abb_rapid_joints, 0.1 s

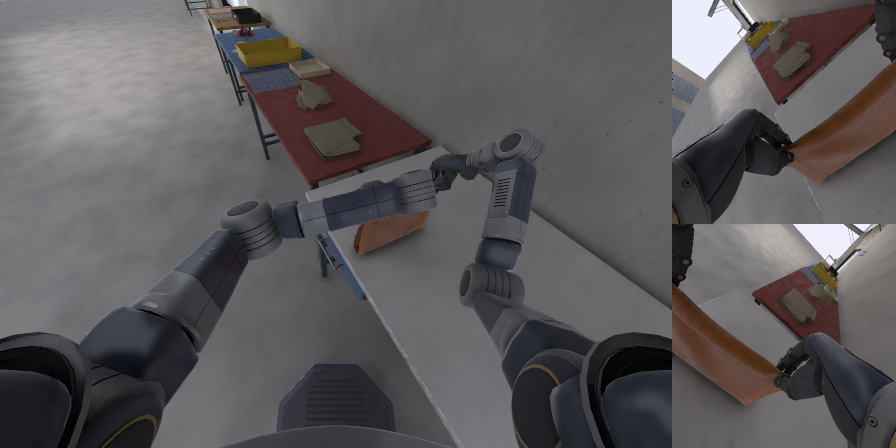R joints 25 52 -6 67 38 -91 -44, 625 -302 1013, 7 5 -100, 82 56 9, 2, tips 15 38 124, 22 55 126, 5 56 125, -12 50 122, -27 52 109. L joints -15 72 -72 70 23 -104 90, 524 -106 1013, 8 3 -100, -93 -34 -9, 3, tips 16 -39 124, 22 -56 126, 3 -57 126, -13 -49 121, -27 -51 109. Torso joints 628. Base. Head 0 52. Camera 110 -2 1483, 62 0 -79, 0 -100 0
T_ROB_R: MoveAbsJ [25.1,51.9,-6.0,67.5,37.7,-90.5,-44.4], vmax, fine, tool0;
T_ROB_R: g_MoveTo 2.1;
T_ROB_R: Set_thumb [15.0,38.3,124.4];
T_ROB_R: Set_index [21.6,55.1,125.8];
T_ROB_R: Set_middle [4.6,55.6,124.6];
T_ROB_R: Set_ring [-12.3,50.1,121.8];
T_ROB_R: Set_little [-27.2,51.8,108.7];
T_ROB_L: MoveAbsJ [-14.9,72.0,-71.6,70.1,23.4,-104.4,90.5], vmax, fine, tool0;
T_ROB_L: g_MoveTo 2.8;
T_ROB_L: Set_thumb [15.7,-38.6,124.5];
T_ROB_L: Set_index [22.1,-56.1,126.4];
T_ROB_L: Set_middle [2.8,-56.6,125.6];
T_ROB_L: Set_ring [-12.6,-49.5,121.4];
T_ROB_L: Set_little [-27.2,-50.9,108.8];
Set_torso [628.3];
Set_base [0.0,0.0,0.0];
Set_head [0.0,51.6];

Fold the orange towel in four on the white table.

T_ROB_R: MoveAbsJ [23.4,55.7,-6.2,63.8,37.3,-89.6,-43.1], vmax, fine, tool0;
T_ROB_R: g_MoveTo 0.0;
T_ROB_R: Set_thumb [20.9,79.3,100.4];
T_ROB_R: Set_index [19.1,31.7,114.2];
T_ROB_R: Set_middle [4.9,44.8,119.6];
T_ROB_R: Set_ring [-12.1,49.3,121.4];
T_ROB_R: Set_little [-27.1,51.9,108.8];
T_ROB_L: MoveAbsJ [-13.5,73.8,-70.3,68.8,24.0,-103.6,87.5], vmax, fine, tool0;
T_ROB_L: g_MoveTo 0.0;
T_ROB_L: Set_thumb [21.0,-79.4,101.1];
T_ROB_L: Set_index [19.0,-30.6,114.2];
T_ROB_L: Set_middle [4.3,-44.6,119.9];
T_ROB_L: Set_ring [-12.6,-49.3,121.4];
T_ROB_L: Set_little [-27.1,-50.8,108.8];
Set_base [0.1,0.1,0.0];
Set_head [-0.1,51.6];
